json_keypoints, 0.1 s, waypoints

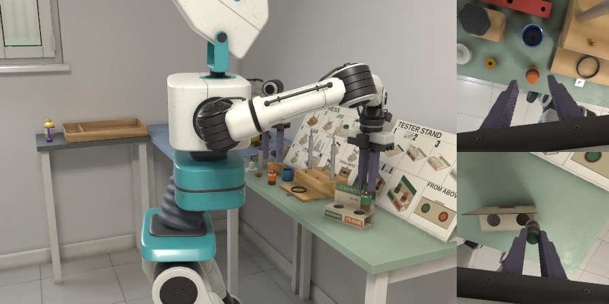R 503 -37 133, 0 0 -100, 46 -89 0, 21. L 315 395 109, 1 0 -100, 61 -79 0, 53. Base. Camera -65 -1297 587, 12 96 -26, 99 -13 0
{"right": {"points": [502.7, -36.4, 253.2, 493.4, -18.8, 133.1, 512.2, -54.9, 133.3]}, "left": {"points": [314.6, 394.7, 228.9, 337.6, 365.9, 109.0, 293.1, 424.1, 108.9]}, "base": [0.0, 0.0, 0.000]}

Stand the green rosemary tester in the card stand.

{"right": {"points": [460.8, 33.2, 245.8, 455.1, 40.9, 125.7, 466.7, 24.6, 125.8]}, "left": {"points": [314.7, 394.3, 228.8, 337.6, 365.4, 108.9, 293.2, 423.6, 108.7]}, "base": [0.0, 0.0, 0.001]}
